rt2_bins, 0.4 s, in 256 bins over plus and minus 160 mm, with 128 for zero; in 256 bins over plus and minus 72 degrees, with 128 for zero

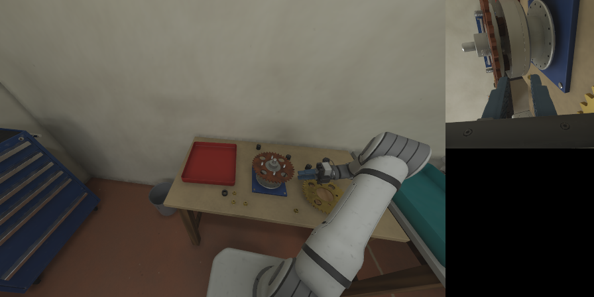R 528 -138 107, -6 96 -28, 2 -28 -96, 26. Base. Head 10 42. Camera 6 164 703, 73 13 -67, 18 -98 0

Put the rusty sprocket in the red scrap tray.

0 148 130 139 152 129 129 195 128 128 128 128 128
